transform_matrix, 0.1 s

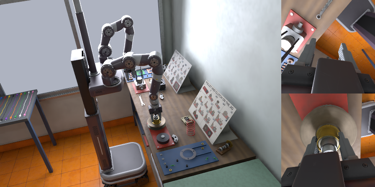R 329 -282 76, 0 0 -100, -100 7 0, 49. L 236 189 219, 1 0 -100, -87 -50 0, 57. Base. Camera 42 -1646 1188, 12 84 -53, 97 -21 -11
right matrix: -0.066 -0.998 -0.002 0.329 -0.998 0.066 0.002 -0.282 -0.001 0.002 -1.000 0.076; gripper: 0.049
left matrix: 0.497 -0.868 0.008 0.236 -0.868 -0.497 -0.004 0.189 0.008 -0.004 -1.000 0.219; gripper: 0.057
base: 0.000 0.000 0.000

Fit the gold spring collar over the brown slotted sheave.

right matrix: -0.066 -0.998 -0.001 0.329 -0.998 0.066 0.002 -0.282 -0.002 0.001 -1.000 0.075; gripper: 0.063
left matrix: 0.497 -0.868 0.008 0.236 -0.868 -0.497 -0.002 0.188 0.006 -0.005 -1.000 0.219
